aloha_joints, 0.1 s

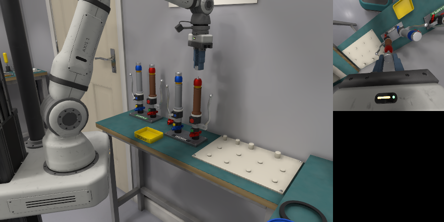R joints -24 18 88 0 75 -167, 540 212 326, -1 0 -100, -19 98 0, 27. Torso joints 419. Camera 223 -719 499, 18 92 -35, 98 -20 0
[-0.413, 0.313, 1.529, 0.006, 1.304, -2.918, 0.24, 0.419]

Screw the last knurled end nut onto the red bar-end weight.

[-0.413, 0.323, 1.573, 0.006, 1.249, -2.918, 0.15, 0.419]
